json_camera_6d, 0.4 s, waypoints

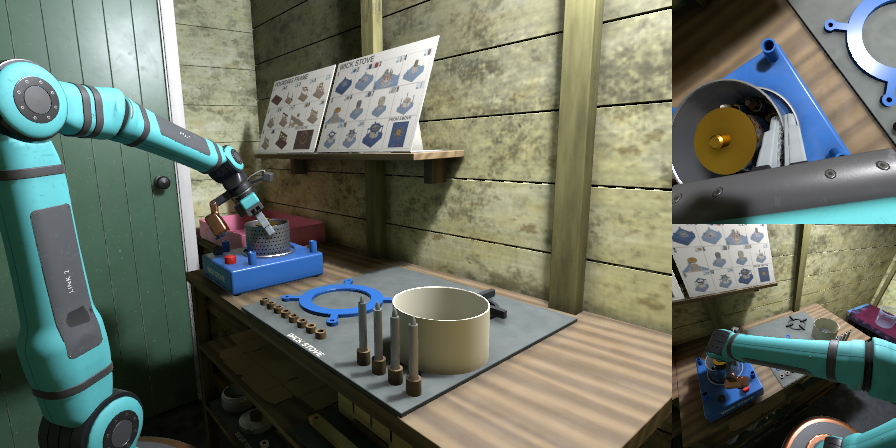R -191 18 1249, 51 81 28, 26 17 -95, 4. Camera 391, -4 -98 -18
{"arm": {"position": [-0.191, 0.018, 1.249], "rotation": [0.818, -0.563, 0.120, 0.258, 0.171, -0.951], "gripper": 0.004}}

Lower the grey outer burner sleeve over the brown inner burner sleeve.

{"arm": {"position": [-0.191, 0.019, 1.249], "rotation": [0.818, -0.562, 0.121, 0.258, 0.171, -0.951], "gripper": 0.014}}
